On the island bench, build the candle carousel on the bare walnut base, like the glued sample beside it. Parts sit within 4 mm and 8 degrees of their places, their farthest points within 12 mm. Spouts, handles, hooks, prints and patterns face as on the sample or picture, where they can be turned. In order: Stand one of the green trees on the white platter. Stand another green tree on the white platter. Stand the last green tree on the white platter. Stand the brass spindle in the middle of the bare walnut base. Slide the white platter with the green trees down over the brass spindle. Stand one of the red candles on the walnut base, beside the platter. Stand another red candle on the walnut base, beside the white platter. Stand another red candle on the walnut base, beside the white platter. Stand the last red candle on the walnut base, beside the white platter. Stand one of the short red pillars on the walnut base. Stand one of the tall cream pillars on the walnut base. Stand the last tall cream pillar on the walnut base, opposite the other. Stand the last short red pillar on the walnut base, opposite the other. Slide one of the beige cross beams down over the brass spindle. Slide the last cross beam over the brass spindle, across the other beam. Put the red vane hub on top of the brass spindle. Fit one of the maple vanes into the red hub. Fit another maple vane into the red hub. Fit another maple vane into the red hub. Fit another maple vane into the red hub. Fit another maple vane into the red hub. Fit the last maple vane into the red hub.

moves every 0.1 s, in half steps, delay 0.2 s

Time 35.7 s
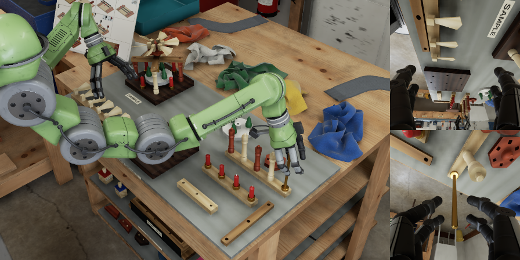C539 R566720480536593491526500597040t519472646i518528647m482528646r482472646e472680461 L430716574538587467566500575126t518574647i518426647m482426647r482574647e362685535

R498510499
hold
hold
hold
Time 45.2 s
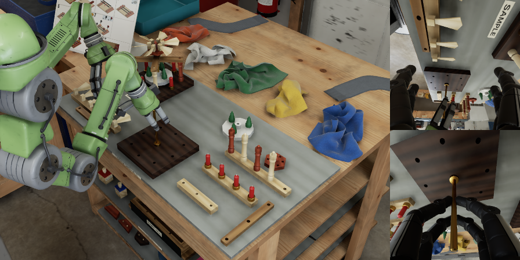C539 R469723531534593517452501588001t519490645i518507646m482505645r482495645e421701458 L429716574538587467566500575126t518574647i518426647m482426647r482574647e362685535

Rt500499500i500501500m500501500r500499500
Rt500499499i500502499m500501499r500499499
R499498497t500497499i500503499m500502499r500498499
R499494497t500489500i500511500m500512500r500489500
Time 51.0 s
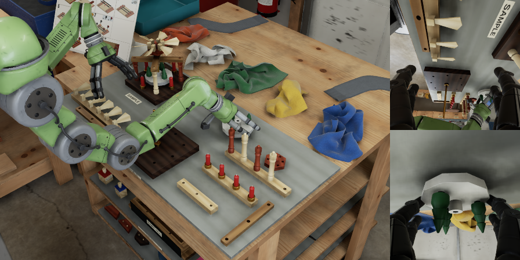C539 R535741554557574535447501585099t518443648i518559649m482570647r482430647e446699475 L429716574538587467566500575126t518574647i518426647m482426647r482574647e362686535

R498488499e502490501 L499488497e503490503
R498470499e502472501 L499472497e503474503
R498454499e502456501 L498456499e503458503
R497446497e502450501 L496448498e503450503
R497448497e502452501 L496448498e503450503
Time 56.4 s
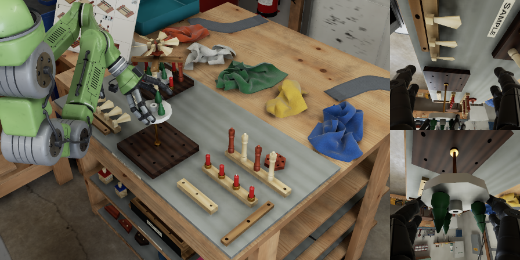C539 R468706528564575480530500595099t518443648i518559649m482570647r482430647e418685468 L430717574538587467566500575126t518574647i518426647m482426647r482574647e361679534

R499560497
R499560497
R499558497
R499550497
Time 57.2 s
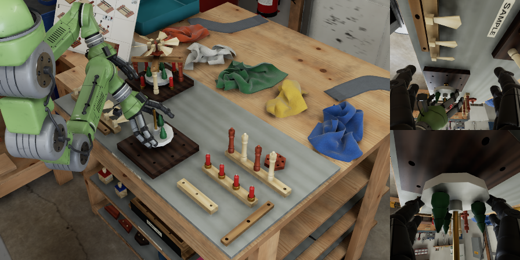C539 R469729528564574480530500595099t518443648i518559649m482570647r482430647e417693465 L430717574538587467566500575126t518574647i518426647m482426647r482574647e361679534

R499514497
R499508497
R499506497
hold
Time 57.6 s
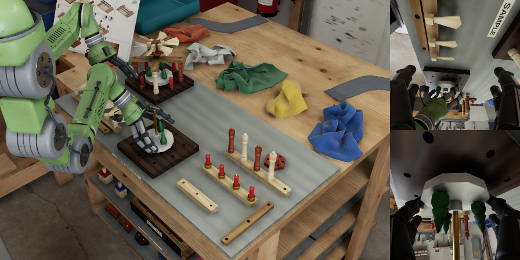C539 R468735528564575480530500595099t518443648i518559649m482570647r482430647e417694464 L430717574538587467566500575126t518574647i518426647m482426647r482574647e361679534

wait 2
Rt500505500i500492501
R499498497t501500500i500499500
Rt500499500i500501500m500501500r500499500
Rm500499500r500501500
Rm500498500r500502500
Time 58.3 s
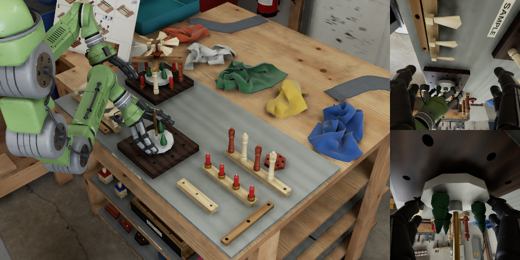C539 R468735528564575480530500595103t518442648i518561649m482570647r482430647e417694464 L430717574538587467566500575126t518574647i518426647m482426647r482574647e361679534

R499496497m500497500r500503500
R501490498m500497500r500502500
R501480498
R499464497
R499450497
R499436497t500494500i500503499m500501500
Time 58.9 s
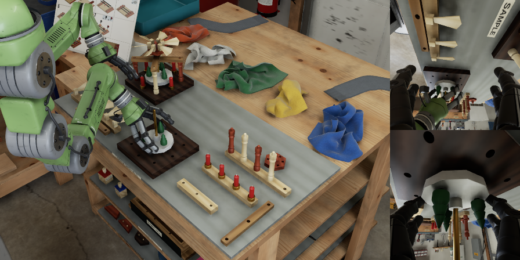C539 R468733528564575480530500595103t518442648i518560649m482566647r482433647e417693464 L430717574538587467566500575126t518574647i518426647m482426647r482574647e361679534

R501434498t500493500i500505499
R499456497t500493499i500505498
Rt500496499i500504499
Ri500503499
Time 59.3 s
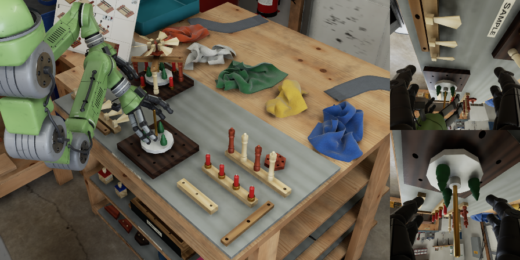C539 R468720528563575481530499595111t518436648i518563648m482567647r482433647e417691465 L430717574538587467566500575126t518574647i518426647m482426647r482574647e361679534

R500500500
R503498499t500504500i500499500m500498500r500502500
R513488490501494503500t500510500i500493500m500493500r500508500
R529478480503484508500t500512500i500490500m500489500r500511500
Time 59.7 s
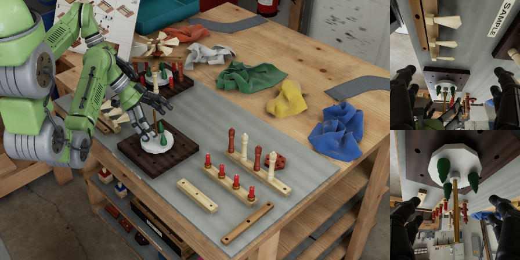C539 R468720528564575480530500595116t518434647i518566647m482567647r482433647e417690466 L430717574538587467566500575126t518574647i518426647m482426647r482574647e361679534

R549478469504472515500i500490499m500489499r500511499
R564484463503464519500t500505499i500490499m500489499r500511499
R576492457502458521500t500503500i500489500m500489500r500512500
R581498455502458521500t500504500i500488500m500488500r500513500
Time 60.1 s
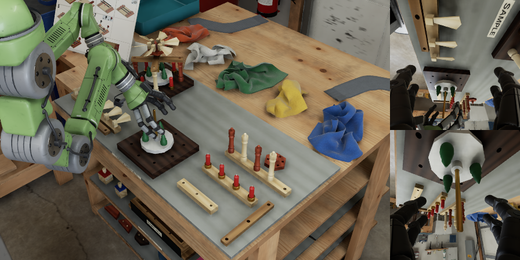C539 R474717525561579488520500598096t518445647i518557647m482557647r482443647e419691461 L430717574538587467566500575126t518574647i518426647m482426647r482574647e361679534

R584504454499458522500t500506500i500488500m500487500r500513500
R583508456497458521500t500507500i500488500m500488500r500512500
R579512458496456520500t500508500i500488500m500488500r500512500
R573520462496456520500t500508500i500488500m500488500r500512500
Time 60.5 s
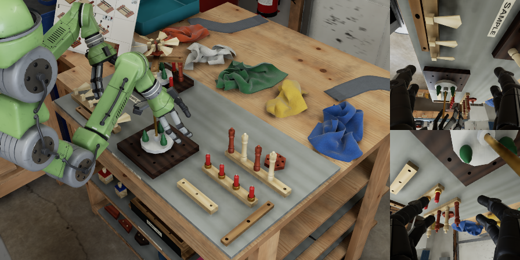C539 R492717516547588507486500599075t518451647i518543647m482542646r482459646e423692454 L430716574538587467566500575126t518574647i518426647m482426647r482574647e361679534

R563528466494458519500t500508500i500488500m500488500r500512500
R550534472492460518500t500510500i500488500m500488500r500511500
R532538481492468514500t500512500i500495500m500495500r500505500
R517540490494478508500t500512500i500495500m500495500r500504500 L498498499
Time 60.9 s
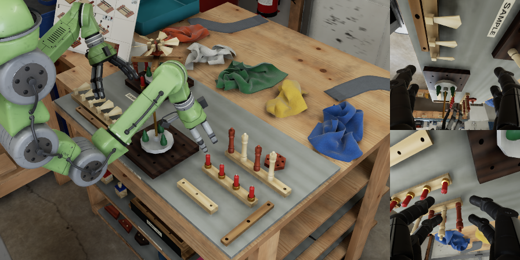C539 R505721510532594515460499591055t518460647i518531647m482530647r482471646e430691455 L430717574538587467566500575126t518574647i518426647m482426647r482574647e361679534

R504540495496488505500t500512500i500497500r500502500
R498536499t500506498i500488497m500488497r500511497
R498530499t500502500i500498500m500499500r500501500
R498524499t500504499i500496499m500496499r500503499
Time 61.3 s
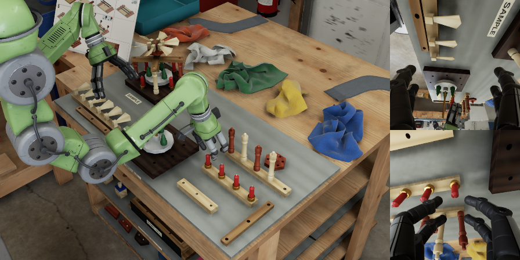C539 R510730507521597515444499583034t518474647i518523647m482523647r482477646e435690456 L430716574538587467566500575126t518574647i518426647m482426647r482574647e361679534

R498516499t500511498i500490497m500490497r500510497
R498510499t500499500i500502501m500502501r500498501
Rt500498501i500505502m500505502r500496502
Ri500508502
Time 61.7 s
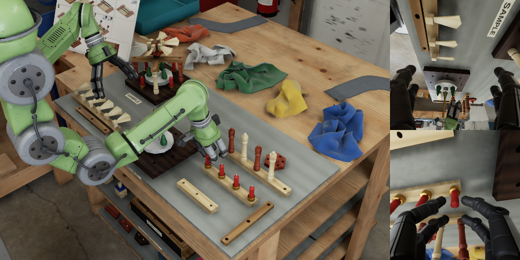C539 R510735507521597515444500583015t518483645i518514645m482514644r482485644e435691455 L430716574538587467566500575126t518574647i518426647m482426647r482574647e361679534

Rm500505501r500496501
hold
hold
hold
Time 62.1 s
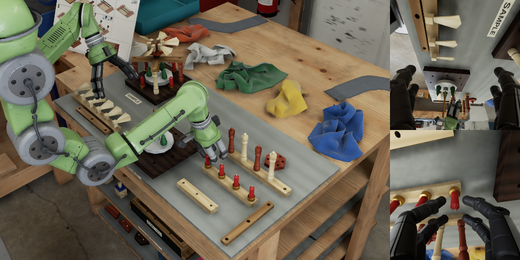C539 R510736507521597515444500583027t518478647i518521647m482521647r482479647e434692455 L430716574538587467566500575126t518574647i518426647m482426647r482574647e361679534

Rt500505500i500495500m500494500r500505500
hold
Rt500505500r500505500
Rt500505500i500495500m500494500r500505500
Rt500505500i500495500m500494500r500505500
Rt500505500i500495500m500494500r500505500
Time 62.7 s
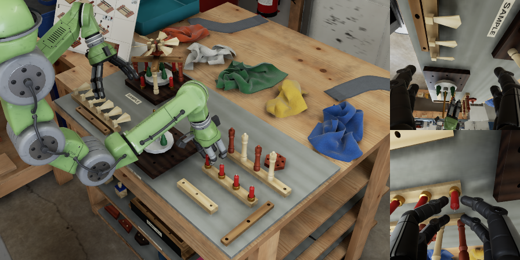C539 R510736507521597515444500583018t518483647i518517647m482517647r482483647e434692455 L430716574538587467566500575126t518574647i518426647m482426647r482574647e361679534

Rt500505500i500495500m500494500r500505500
Rt500500499i500500499m500494500r500505500
R498500499m500494500r500505500
Rt500499499i500500499r500505499
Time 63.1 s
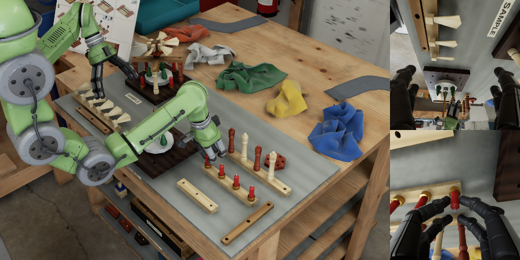C539 R510736507521597515444500583011t518487647i518514647m482510647r482488647e434692455 L430716574538587467566500575126t518574647i518426647m482426647r482574647e361679534

Rt500505498i500493498m500494497r500506497
Rt500515494i500479491m500480489r500519490
Rt500524488i500467481m500468478r500531480
Rt500526486i500464478m500466475r500534477
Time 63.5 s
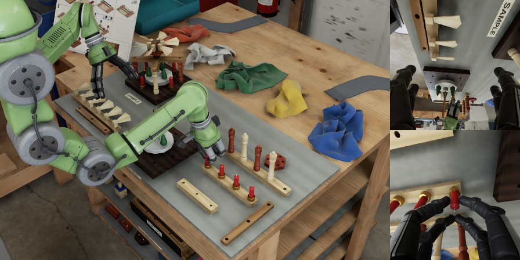C539 R510736507521597515444500583011t518487646i518513646m482505647r482493646e434692455 L430716574538587467566500575126t518574647i518426647m482426647r482574647e361679534

R498496499i500464478
R498490499
R499484497
R499478497
R495466502500502500500
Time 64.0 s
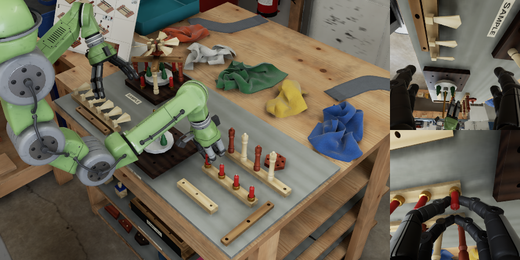C539 R510735507521597515444500583007t518489646i518512646m482504645r482494645e434691455 L430716574538587467566500575126t518574647i518426647m482426647r482574647e361679534

R490452513500504500500
R476448529500510500500
R461450553500514500500
R446462572500516500500
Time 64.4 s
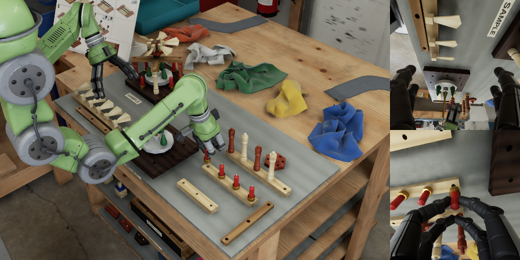C539 R509727509522597514446500584007t518489646i518512646m482504645r482494645e435690457 L430716574538587467566500575126t518574647i518426647m482426647r482574647e361679534

R438474586500516500500
R435488587500518500500
R436498586500518500500
R442508577502516501500
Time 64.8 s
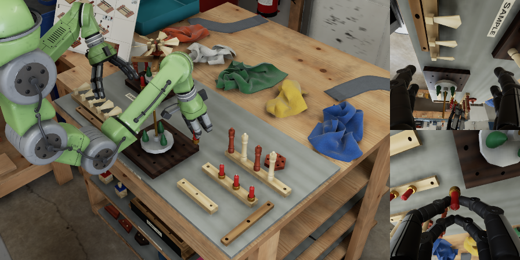C539 R500721522523596512455500589007t518489646i518512646m482504645r482494645e435688463 L430716574538587467566500575126t518574647i518426647m482426647r482574647e361679534

R451516566502516501500
R463524549502516501500
R476532531502512501500
R485534515502506501500
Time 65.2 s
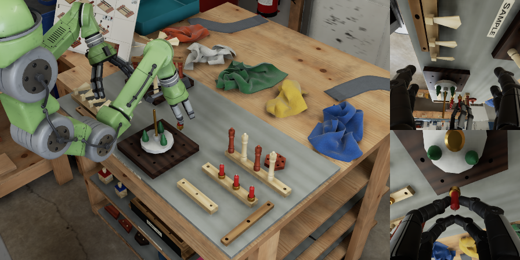C539 R487723540525596508468500595007t518489646i518512646m482504645r482494645e432687472 L430716574538587467566500575126t518574647i518426647m482426647r482574647e361679534

R494528504
R499516497
hold
hold
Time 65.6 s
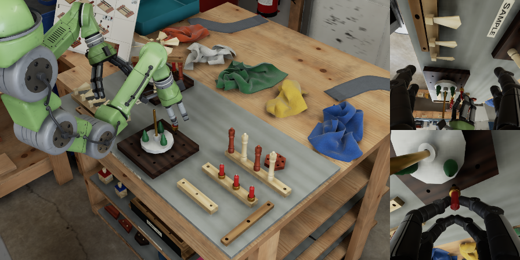C539 R484729543525597507472500596007t518489646i518512646m482504645r482494645e432688473 L430716574538587467566500575126t518574647i518426647m482426647r482574647e361679534

hold
hold
R499502497
R499504497
R500506496498500499500
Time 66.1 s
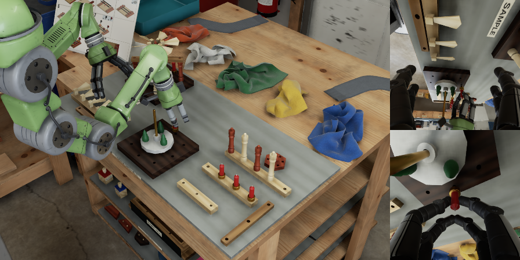C539 R484730543525596508472500596007t518489646i518512646m482504645r482494645e432688473 L430716574538587467566500575126t518574647i518426647m482426647r482574647e361679534

R499508497
R499508497
R499508497
R499510497
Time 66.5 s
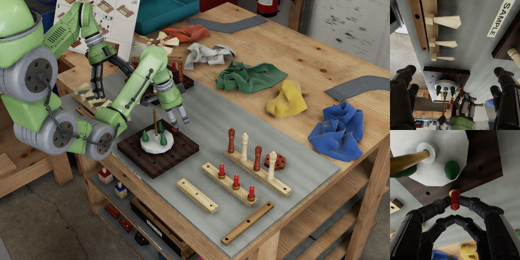C539 R484731543525596507472500596007t518489646i518512646m482504645r482494645e431688472 L430716574538587467566500575126t518574647i518426647m482426647r482574647e361679534

R499512497
R499512497
R499514497
R499514497
